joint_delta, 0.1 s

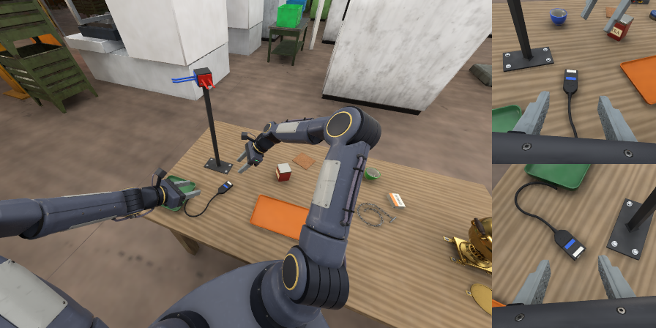R joints 27 40 17 86 10 48 84, 555 -217 158, 19 58 -79, 96 -28 2, 58. L joints 7 39 12 112 76 24 42, 500 10 178, 33 -76 -55, -91 -41 2, 58. Torso joints 512. Base. Camera 46 -31 764, 62 -26 -74, -39 -92 0

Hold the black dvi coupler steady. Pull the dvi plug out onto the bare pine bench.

R478570508399456586473500 L451543488458487467541500 T499
